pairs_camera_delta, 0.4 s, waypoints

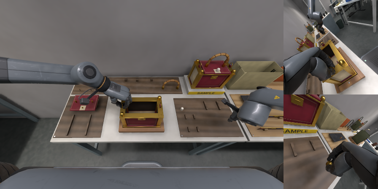R 469 124 603, 0 57 82, 86 -42 29, 11, tips 17 33 123, 25 61 125, 6 60 125, -13 41 57. L -88 52 548, 0 57 82, -100 0 0, 0, tips 17 -37 123, 24 -52 124, 6 -53 124, -14 -43 56. Base. Head 0 55. Camera 1405, 0 -57 -82

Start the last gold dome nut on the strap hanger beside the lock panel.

R: position x=-83 y=-58 z=-26 rotation rx=-0.2 ry=-0.1 rz=+0.0 grip=-11 thumb thumb_x=+1 thumb_y=+13 thumb_z=-4 index index_x=+0 index_y=-6 index_z=-2 middle middle_x=+0 middle_y=-6 middle_z=-2 ring ring_x=+0 ring_y=+1 ring_z=-1 | L: position x=-1 y=+2 z=+5 rotation rx=-0.2 ry=-0.2 rz=-0.2 thumb thumb_x=+8 thumb_y=-37 thumb_z=-21 index index_x=-2 index_y=+22 index_z=-12 middle middle_x=+0 middle_y=+18 middle_z=-10 ring ring_x=+0 ring_y=+0 ring_z=+0 | base forward=+0 left=+0 turn_left=+0.0 | head pan=+0.1 tilt=+0.0
